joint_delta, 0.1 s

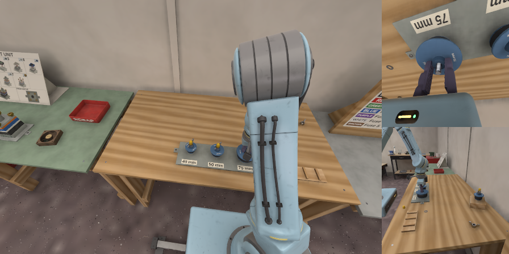R joints -34 29 -42 133 30 36 -46, 421 6 66, 0 1 -100, 4 100 1, 23. Torso joints 508. Base. Camera 17 194 653, 65 8 -76, 12 -99 0

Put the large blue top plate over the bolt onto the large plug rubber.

R506504508502510492496477 B500500500
